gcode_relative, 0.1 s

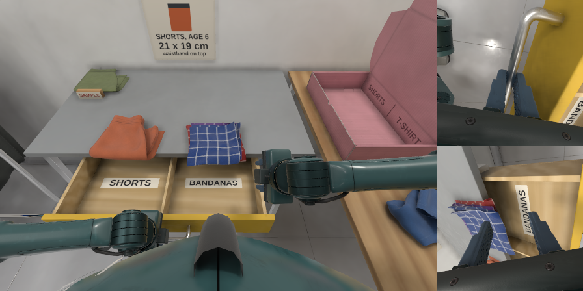R 417 -110 859, 57 16 -81, -82 -1 -58, 50. L 304 165 711, 23 -1 -97, 97 0 23, 12. Base. Head 0 48. Camera 108 0 1316, 67 0 -74, 0 -100 0

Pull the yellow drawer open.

T2 G91 G1 X-11.2 Y0.5 Z-0.4 A0.1 B1.2 C0.0 S8.3
